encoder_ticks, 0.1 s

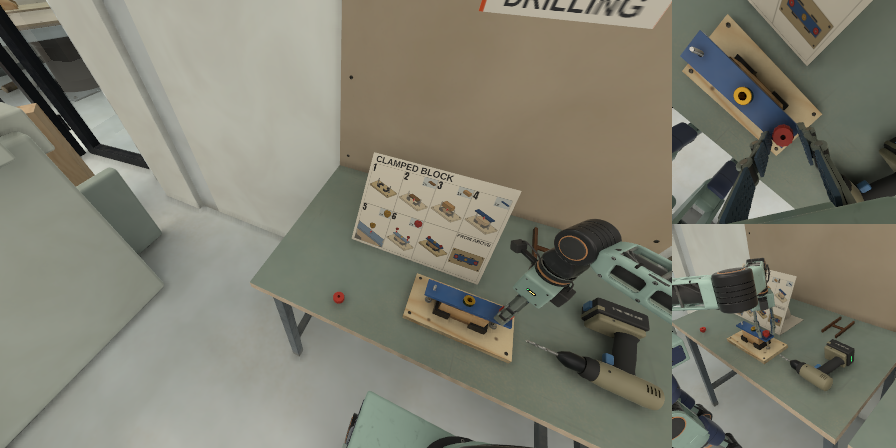R joints 70 83 82 119 -88 79 168, 441 -87 113, 1 0 -100, 87 -49 1, 47. Torso joints 418. Base. Head 26 49. Camera -10 169 772, 59 29 -75, 43 -90 0
2843,2991,2986,3404,1050,2952,3959,47,418,0,0,2048,2341,2602

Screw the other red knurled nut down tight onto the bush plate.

2841,2977,3000,3410,1068,2958,3964,47,418,0,0,2048,2341,2602
